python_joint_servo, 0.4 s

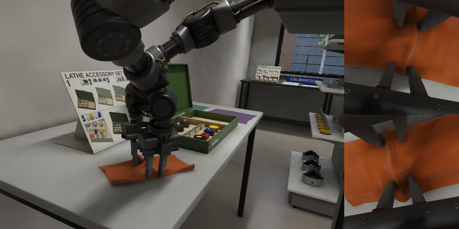R joints 64 -13 -124 40 -53 11 3, 487 9 15, -12 8 -99, 52 85 0, 30. L joints 56 10 -107 84 -55 -36 126, 408 55 15, 12 -8 -99, -52 -86 0, 30. Torso joints 946. Base. Camera 67 647 348, 44 -87 -23, -88 -46 7
right.servo_j([1.115, -0.225, -2.163, 0.695, -0.922, 0.194, 0.048])
right.gripper.move(0.030)
left.servo_j([0.979, 0.180, -1.869, 1.474, -0.960, -0.628, 2.202])
left.gripper.move(0.030)
torso.move(0.946)
base.move(0.000, 0.000, 0.000)

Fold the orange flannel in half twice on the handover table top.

right.servo_j([1.109, -0.228, -2.167, 0.684, -0.918, 0.197, 0.043])
right.gripper.move(0.026)
left.servo_j([0.978, 0.180, -1.870, 1.467, -0.953, -0.625, 2.194])
left.gripper.move(0.026)
